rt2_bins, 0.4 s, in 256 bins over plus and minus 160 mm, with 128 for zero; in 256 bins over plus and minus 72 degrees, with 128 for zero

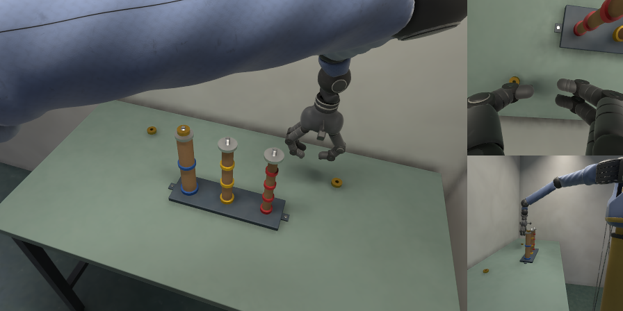R 31 -1020 147, 2 2 -100, 85 52 3, 36, tips 0 -30 159, 15 29 160, -15 29 160. Base. Camera -330 -358 859, 51 -49 -71, -68 -74 2

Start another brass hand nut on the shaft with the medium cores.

0 90 81 79 128 128 124 194 128 128 128 128 128 128 128 128 128 128 128 128
